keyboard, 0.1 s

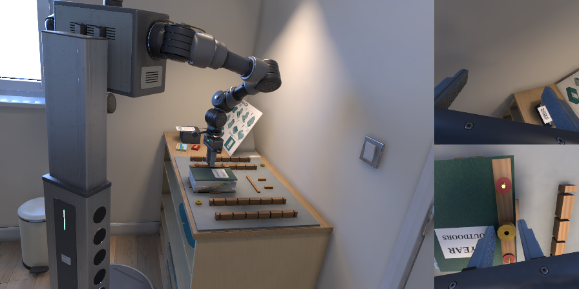R 37 558 1344, 0 100 0, -41 0 91, 33. L -436 218 1810, 19 49 85, 98 -2 -21, 110. Base. Camera 652, 4 33 94, 99 -12 0

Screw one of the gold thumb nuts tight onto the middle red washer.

R> e10 x33
